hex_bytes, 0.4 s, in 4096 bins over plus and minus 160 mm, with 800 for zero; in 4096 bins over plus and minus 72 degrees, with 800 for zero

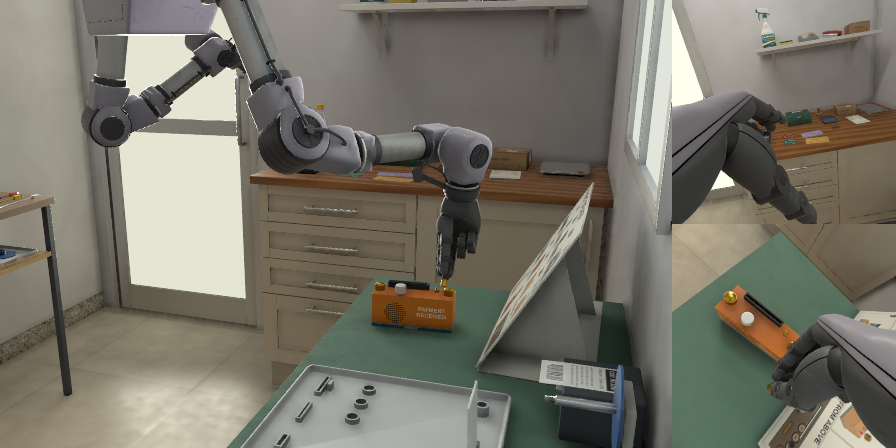R 199 406 1194, -16 87 -46, 14 48 86, 3, tips 15 36 124, 21 52 125, 5 57 125, -12 43 56, -28 41 51. L -184 98 1850, 58 77 26, -14 41 -90, 96, tips 15 13 123, 26 -106 124, 5 -107 125, -16 -106 122, -40 -102 103. Base. Camera 550, 0 26 97, 100 1 0

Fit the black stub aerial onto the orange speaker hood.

8A9A386B67096994F0FFF800800800800800800800800800800800800800800800800800800800800800000800800800800800800800800800800800800800800800800800800
